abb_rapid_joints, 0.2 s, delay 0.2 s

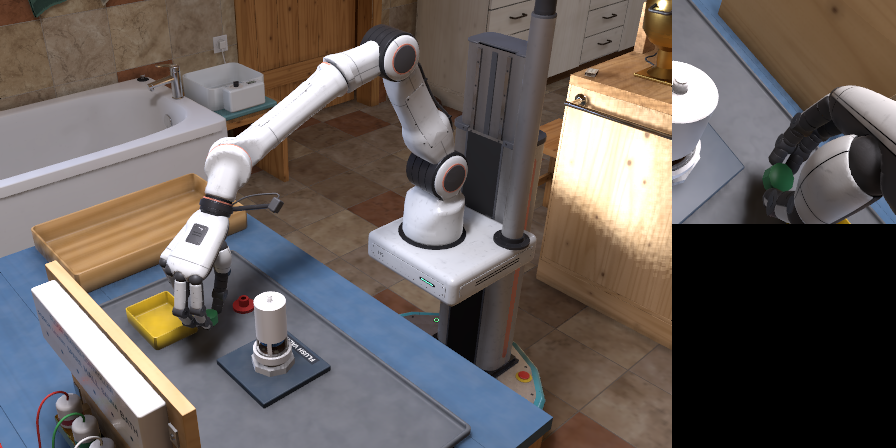R joints 4 21 95 19 39 -55, 724 28 104, -1 1 -100, 94 35 -1, 27, tips 20 43 176, 34 90 177, 9 92 178, -14 60 79, -31 60 72. Torso joints 374. Base. Camera 1261 1040 972, -55 -66 -51, -76 65 0
MoveAbsJ [4.5,21.1,94.8,18.5,39.2,-54.6], vmax, fine, tool0;
g_MoveTo 26.7;
Set_thumb [20.3,43.1,176.2];
Set_index [33.6,90.5,177.3];
Set_middle [8.8,91.8,178.1];
Set_ring [-14.4,60.4,79.4];
Set_little [-31.1,59.6,72.1];
Set_torso [373.5];
Set_base [0.0,0.0,0.0];

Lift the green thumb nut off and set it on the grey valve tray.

MoveAbsJ [1.9,23.2,100.9,9.3,22.6,-26.6], vmax, fine, tool0;
g_MoveTo 12.3;
Set_thumb [21.4,58.0,172.2];
Set_index [32.4,84.9,175.9];
Set_middle [8.8,83.8,174.7];
Set_ring [-14.8,60.4,79.3];
Set_little [-30.4,59.5,72.1];
Set_base [0.1,0.0,0.0];
